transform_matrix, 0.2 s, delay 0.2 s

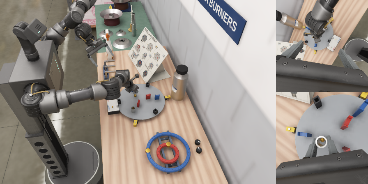R 611 119 987, 36 34 -87, 68 -73 0, 29. L 419 90 1328, 45 -22 -87, -88 -25 -40, 110. Base. Camera 459 -1024 2138, 11 70 -71, 99 -16 -1
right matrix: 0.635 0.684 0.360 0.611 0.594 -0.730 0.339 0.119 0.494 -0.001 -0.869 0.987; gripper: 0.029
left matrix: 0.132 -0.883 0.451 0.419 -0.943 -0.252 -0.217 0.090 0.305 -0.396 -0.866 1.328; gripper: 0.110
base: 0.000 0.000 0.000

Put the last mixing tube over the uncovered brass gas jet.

right matrix: 0.614 0.708 0.349 0.614 0.610 -0.706 0.359 0.127 0.501 -0.008 -0.866 0.977; gripper: 0.000
left matrix: 0.132 -0.883 0.450 0.419 -0.943 -0.252 -0.217 0.089 0.305 -0.396 -0.866 1.328
